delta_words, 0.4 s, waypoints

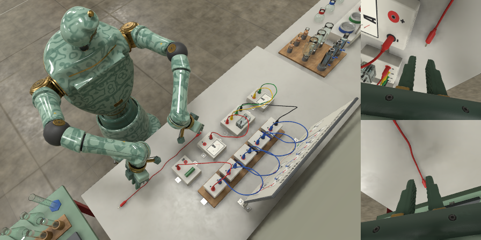R -300 990 288, -27 92 -30, 62 -7 -78, 18. L -22 992 552, 36 89 27, -77 12 63, 18. Base. Camera 1854, -9 85 51, 99 11 0

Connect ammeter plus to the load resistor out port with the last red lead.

R left 50 down 28 near 40 tipnear 4 ccw 4 tipleft 11 L left 26 down 27 near 21 tipaway 12 cw 8 tipright 2 B500500500
